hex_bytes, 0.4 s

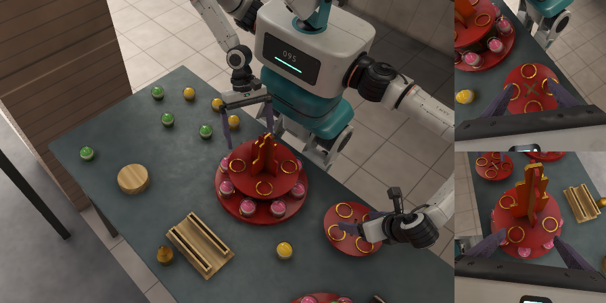R 77 902 717, 15 87 -47, -95 -1 -32, 128. L 383 968 469, -17 85 50, 95 0 33, 90. Base. Camera 1832, 0 80 60, 100 0 0

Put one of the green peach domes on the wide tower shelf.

390A54721A267C14157268008008008008008004B4800800800
